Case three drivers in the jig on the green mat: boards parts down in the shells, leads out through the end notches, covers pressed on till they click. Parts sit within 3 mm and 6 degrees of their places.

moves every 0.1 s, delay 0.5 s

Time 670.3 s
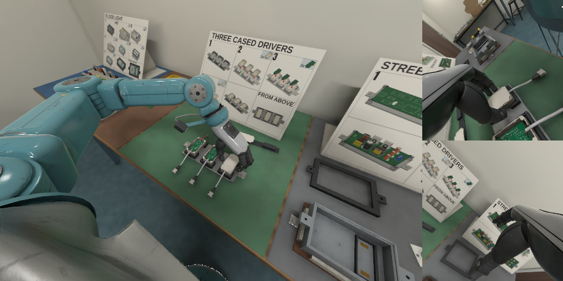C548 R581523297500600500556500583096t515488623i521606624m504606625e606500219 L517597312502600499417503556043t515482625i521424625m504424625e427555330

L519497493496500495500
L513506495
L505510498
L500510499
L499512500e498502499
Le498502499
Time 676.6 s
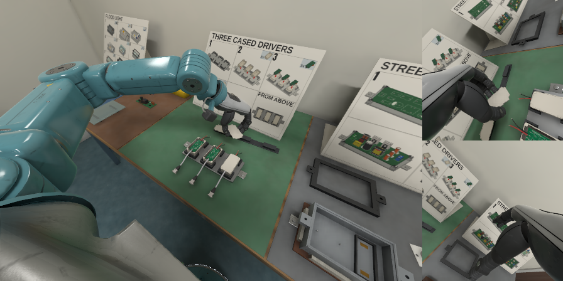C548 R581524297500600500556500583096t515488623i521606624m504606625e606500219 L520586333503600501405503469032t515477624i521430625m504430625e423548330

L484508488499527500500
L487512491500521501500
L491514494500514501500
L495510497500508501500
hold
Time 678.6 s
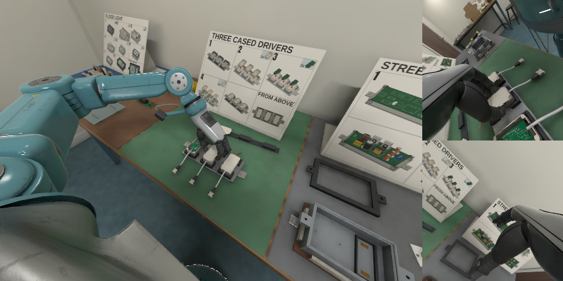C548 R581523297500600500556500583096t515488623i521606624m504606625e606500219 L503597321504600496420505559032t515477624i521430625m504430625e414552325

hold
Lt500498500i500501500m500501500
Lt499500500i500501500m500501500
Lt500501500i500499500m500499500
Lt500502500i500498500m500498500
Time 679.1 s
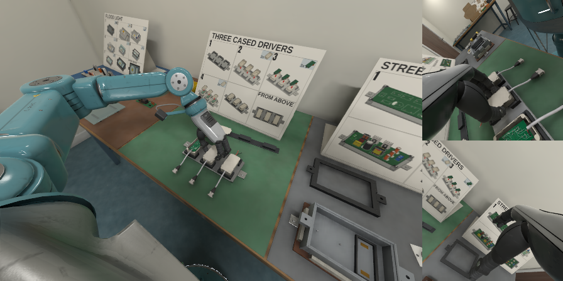C548 R581523297500600500556500583096t515488623i521606624m504606625e606500219 L503597321504600496419505559032t515477624i521430625m504430625e415552325

Lt500502500i500497500m500497500
Lt500503500i500497500m500497500
Lt500503500i500496500m500495500
Lt500503500
Lm500498500
hold
L502495499
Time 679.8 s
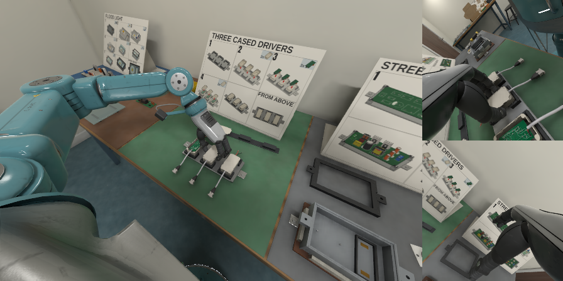C548 R581523297500600500556500583096t515488623i521606624m504606625e606500219 L503598321504600496419505559037t515479624i522428625m504428626e415552325

L506486498499499499500
L512484495499498498500
L518492492498497496500
L517501493498497496500
L509508496
L502511499
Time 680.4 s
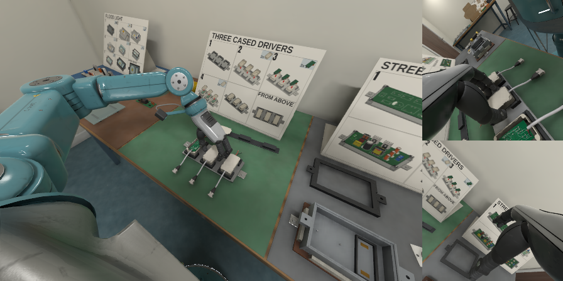C548 R581523297500600500556500583096t515488623i521606624m504606625e606500219 L504597321504600496419505559044t515483624i522424625m504424626e415552325

L500511500
L500513500
L500512500499500500500
hold
hold
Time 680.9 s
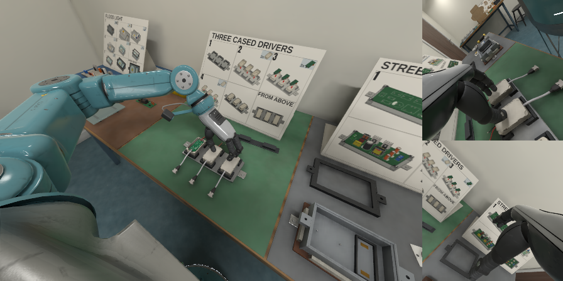C548 R581523297500600500556500583096t515488623i521606624m504606625e606500219 L511594318509599494417510556044t515483624i522424625m504424626e418553327

L499506500t500502501i500498500m500498500
L499499500498499499500
L500489505498492499500m500499500
L500479512499483499500
L501480521500473500500e487485495
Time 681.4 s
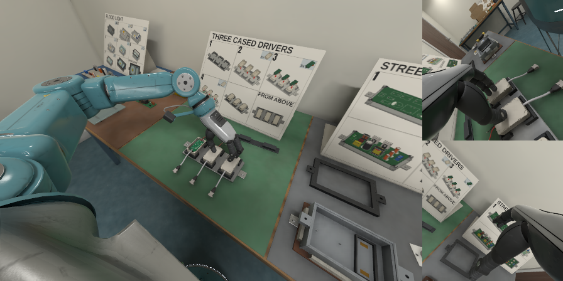C548 R581524297500600500556500583096t515488623i521606624m504606625e606500219 L511595319508600495417509555044t515483624i522424625m504424626e419553327

L501488528500464501500
L501495530499460502500
L501498530499460502500
L501499530500460501500
L502500530500459501500
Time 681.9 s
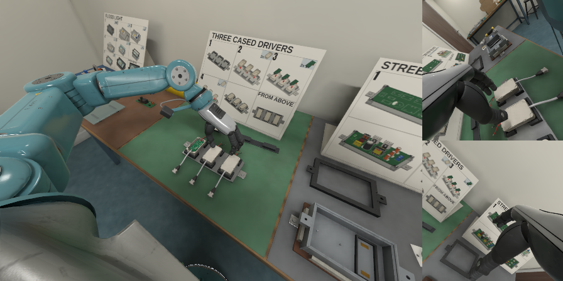C548 R581523297500600500556500583096t515488623i521606624m504606625e606500219 L511589322508600495409510540047t515485625i522422625m504422626e417552326

L502501530500459502500
L502502531500459502500
L502507530501461502500
L502513526501465502500e525503510
L501518519500474502500
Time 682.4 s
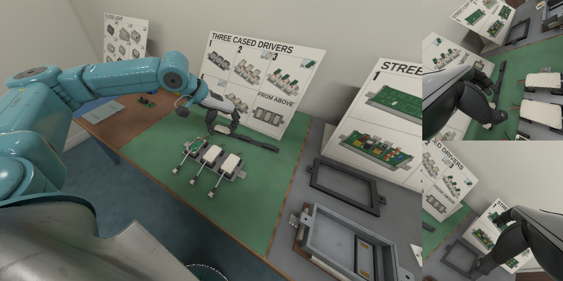C548 R581523297500600500556500583096t515488623i521606624m504606625e606500219 L511587338507600500405507470048t515485625i522422625m504422626e413547325

L501518512500484501500
L500514505500492501500
hold
L499501500
hold
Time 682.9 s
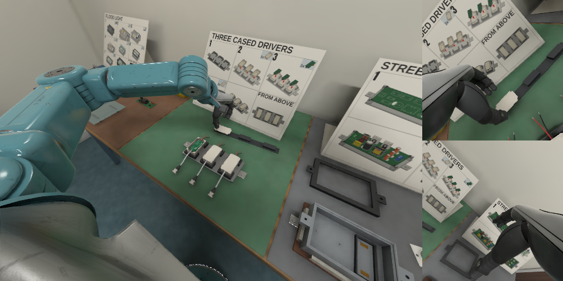C548 R581524297500600500556500583096t515488623i521606624m504606625e606500219 L512591353503600503445504417048t515485625i522422625m504422626e423549329

hold
hold
L502508499
L504516498
L505518497
L505513497
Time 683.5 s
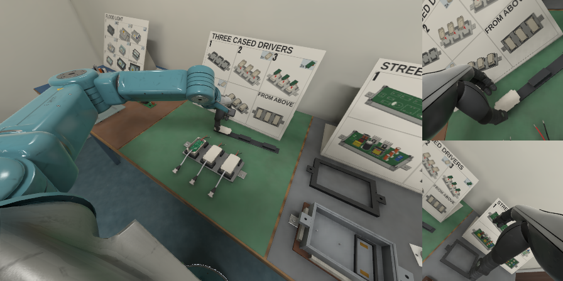C548 R581524297500600500556500583096t515488623i521606624m504606625e606500219 L512595355502600503454503411048t515485625i522422625m504422626e426551330

L503508498501500500500
hold
hold
hold
Lt500494499i500505500m500506499
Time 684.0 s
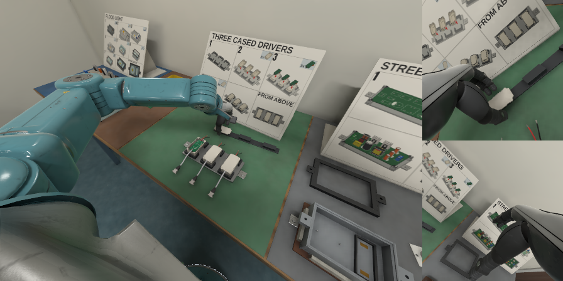C548 R581524297500600500556500583096t515488623i521606624m504606625e606500219 L514601354502600503454503411048t515485625i522422625m504422626e428553330

hold
Lt500494500i500505500m500505500
Lt500496500i500504500m500504500
Lt500497500i500504500
Li500502500m500501500
hold
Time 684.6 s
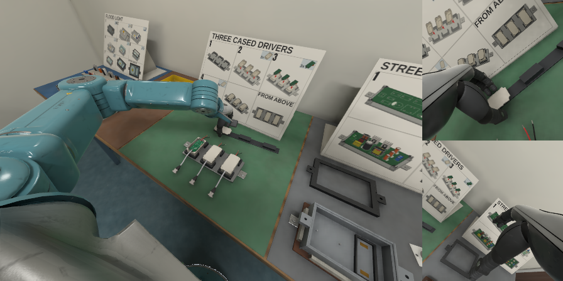C548 R581524297500600500556500583096t515488623i521606624m504606625e606500219 L514602354502600504454504411042t515482624i522425625m504425625e428555331

Lt500497500i499501500m500501500
L499492500500501500500
L498479499500503500500i500502500m500502500
L495469495500511500500t500496499i500503499
L490468490499521500500
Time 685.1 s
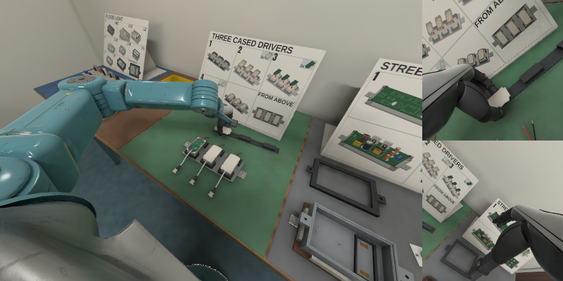C548 R581524297500600500556500583096t515488623i521606624m504606625e606500219 L514602354502600504454504411033t515478624i522430625m504430625e428555331

L485473487499528500500m500502499
L484482485499530500500
L485490485499531500500
L485497485499531500500
L484499486499531499500
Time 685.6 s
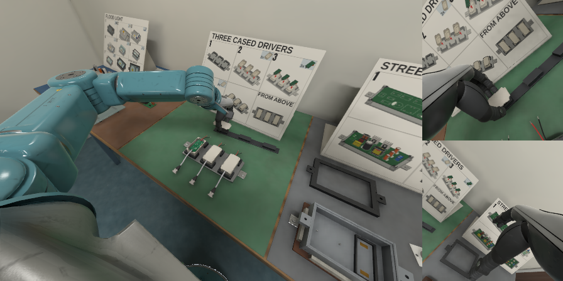C548 R581524297500600500556500583096t515488623i521606624m504606625e606500219 L513593352502600503444504417032t515477625i521430625m504430625e426551330

L484500486499531499500
L484501485499531500500
L484501485499531500500
L484501485499532500500e495497497
L484502485499532500500
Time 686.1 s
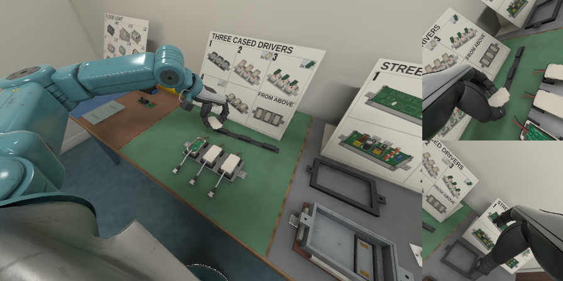C548 R581524297500600500556500583096t515488623i521606624m504606625e606500219 L505586344503600501409503459032t515477624i521430625m504430625e411547324

L486503486499530500500
L486506487499528500500
L488509489500524501500
L492513492500518501500
L495512495500511500500
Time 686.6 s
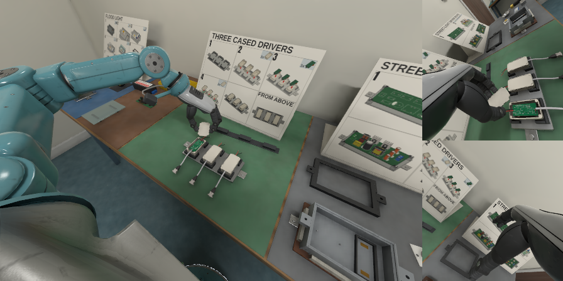C548 R581523297500600500556500583096t515488623i521606624m504606625e606500219 L496586336503600498401504515032t515477624i521430625m504430625e404546319

hold
L499502500
hold
hold
L500507500
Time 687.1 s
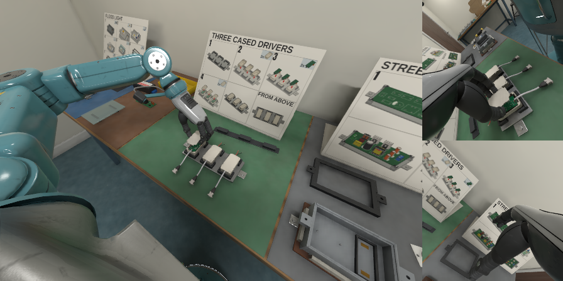C548 R581523297500600500556500583096t515488623i521606624m504606625e606500219 L490590330502600496416504554032t515477624i521430625m504430625e405547320

L500513500
L500515500
L500512500
L500507499501502500500
L500502500501505499500
L500501500500506500500
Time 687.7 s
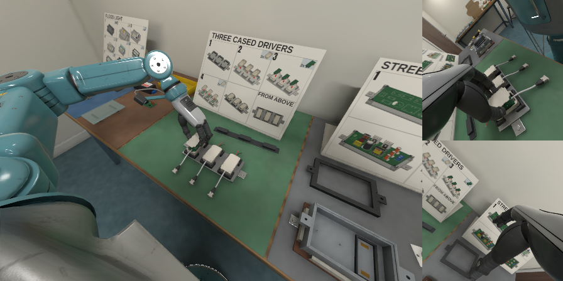C548 R581523297500600500556500583096t515488623i521606624m504606625e606500219 L490592330502600497417504556032t515477624i521430625m504430625e405548320

L500501500500505500500
L501501500500501500500
L500500500500497500500
hold
hold
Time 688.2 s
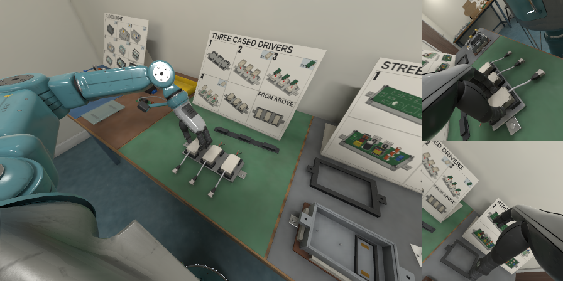C548 R581523297500600500556500583096t515488623i521606624m504606625e606500219 L490597330503600497419504558032t515477624i521430625m504431625e406549320

hold
hold
hold
hold
hold
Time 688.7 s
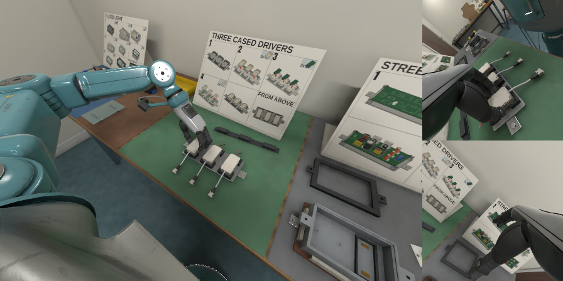C548 R581523297500600500556500583096t515488623i521606624m504606625e606500219 L490597330503600497420504559032t515477624i521430625m504431625e406550320

hold
Lt499496499i500502500
hold
hold
hold
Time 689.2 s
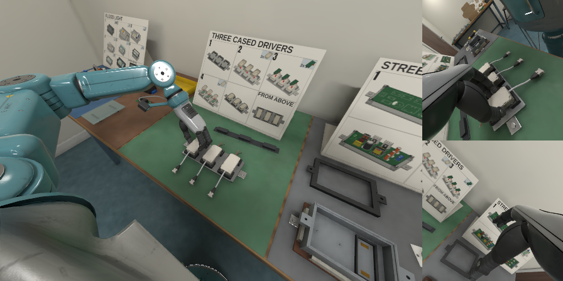C548 R581523297500600500556500583096t515488623i521606624m504606625e606500219 L490597330503600497420504559032t515477624i521430625m504431625e406550320

hold
hold
Lt500498500i500501500m500501500
Lt500499500i500501500m500501500
Lt500501500i500499500m500499500
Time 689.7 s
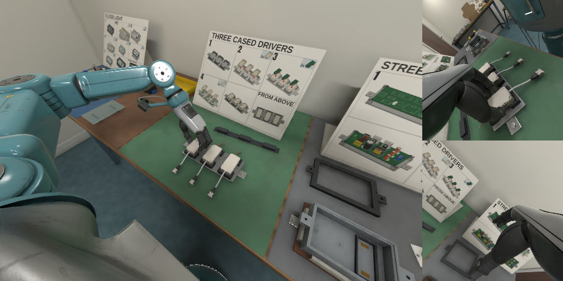C548 R581523297500600500556500583096t515488623i521606624m504606625e606500219 L490597330503600497420504559032t515477624i521430625m504431625e406550320

Lt500502500i500498500m500498500
Lt500502500i500497500m500497500
Lt500503500i500497500m500497500
Lt500503500i500496500m500496500
Lm500496500
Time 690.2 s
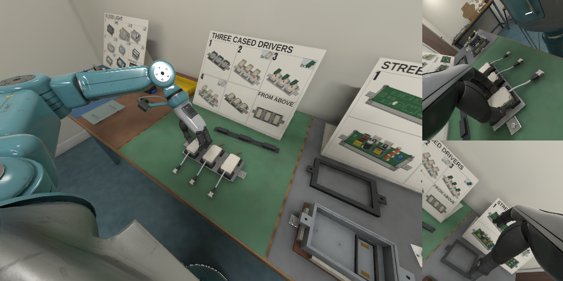C548 R581523297500600500556500583096t515488623i521606624m504606625e606500219 L490597330503600497420504559033t515478624i521430625m504430625e406550320

Li500498500
Li500499500
L502496499500499500500
L505487498499499499500
L511484496498498497500
L518491493498497496500
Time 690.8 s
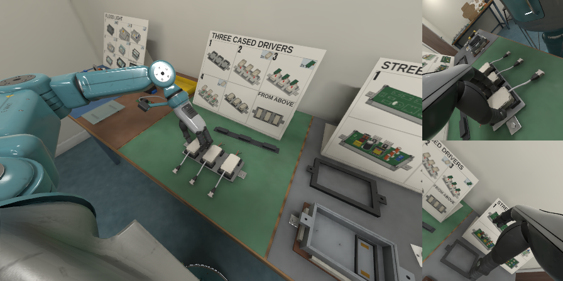C548 R581523297500600500556500583096t515488623i521606624m504606625e606500219 L490598330503600497420504559042t515482624i521425625m504425625e406550320

L518500493498497496500
L510507496
L502511499
L500511500
L499512500
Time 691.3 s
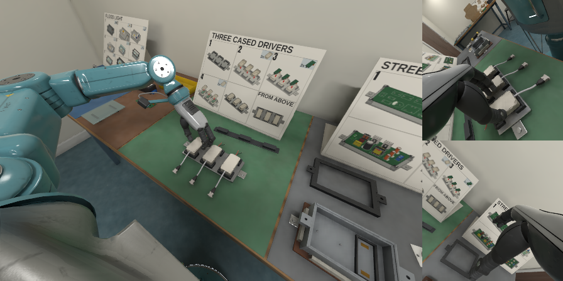C548 R581523297500600500556500583096t515488623i521606624m504606625e606500219 L492593329504600496419506558043t515482624i521424625m504424625e407549321

L499512500t500501501
Le498499499
hold
Lt500502501
hold
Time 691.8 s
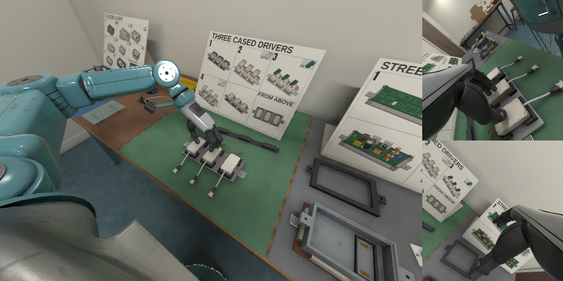C548 R581523297500600500556500583096t515488623i521606624m504606625e606500219 L497595327508600495417510555043t515482624i521424625m504424625e409551322

L499509500
L499504500t500503501
L498495500498500498500
L496483499
L487473499
L474471499t500499499
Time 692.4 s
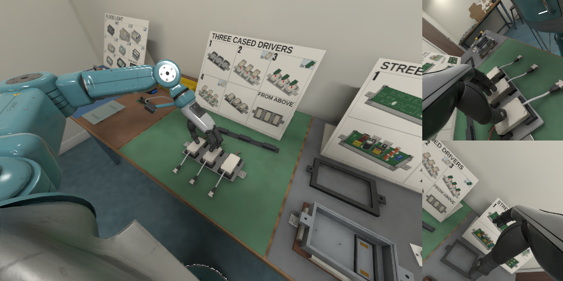C548 R581524297500600500556500583096t515488623i521606624m504606625e606500219 L497595328507600496417508555043t515481624i521424625m504424625e409550323

L464473499
L462477499
L467482499
L475487499
L483492500
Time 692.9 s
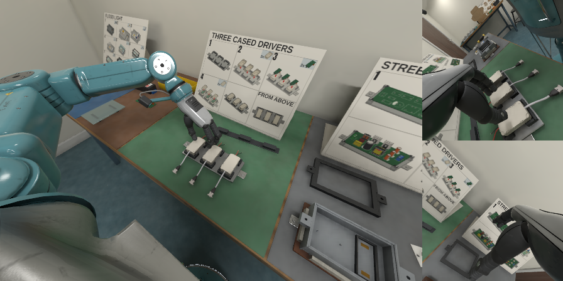C548 R581523297500600500556500583096t515488623i521606624m504606625e606500219 L494588327508599494417510555045t515484625i521424625m504424625e406548321

hold
hold
hold
hold
hold
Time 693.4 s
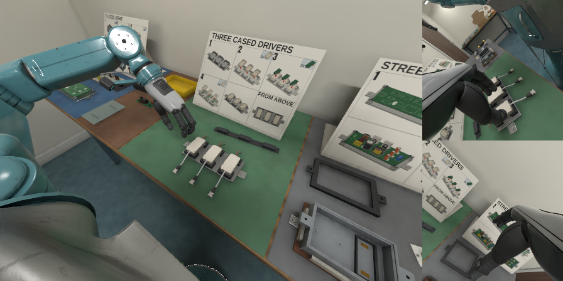C548 R581523297500600500556500583096t515488623i521606624m504606625e606500219 L477577326509599494417511555044t515483624i521424625m504424625e395543311

hold
hold
hold
hold
hold
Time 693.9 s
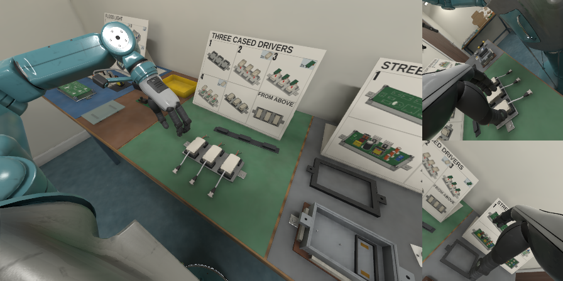C548 R581523297500600500556500583096t515488623i521606624m504606625e606500219 L475576326509599494417511555044t515483624i521424625m504424625e394542310

hold
hold
hold
hold
hold
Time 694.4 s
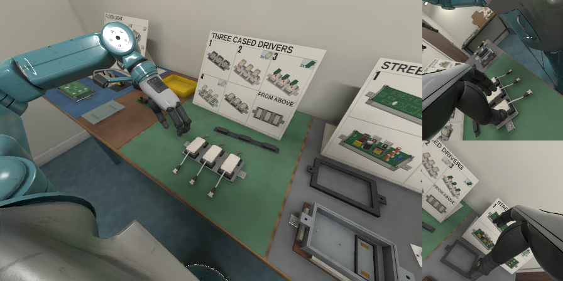C548 R581523297500600500556500583096t515488623i521606624m504606625e606500219 L475576326509599494417511555044t515483624i521424625m504424625e394543310

done
